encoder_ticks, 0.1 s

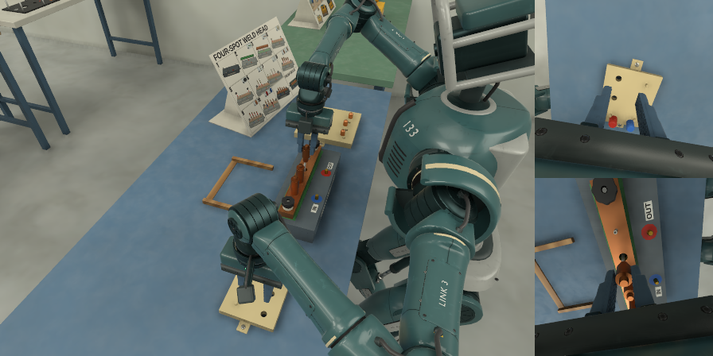R joints 119 20 -105 112 -65 77 -5, 352 -24 147, 0 0 -100, -100 0 0, 21. L joints 113 90 -102 122 -84 100 -58, 329 402 121, 0 1 -100, 100 1 0, 35. Torso joints 348. Base. Camera 184 723 736, 26 -69 -68, -94 -35 -1
3406,2276,858,3323,1306,2921,1996,21,3333,3074,892,3432,1087,3187,1391,35,348,0,0,2048

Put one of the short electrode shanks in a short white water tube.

3403,2276,854,3325,1301,2918,1997,0,3333,3074,892,3432,1087,3187,1391,35,348,0,0,2048
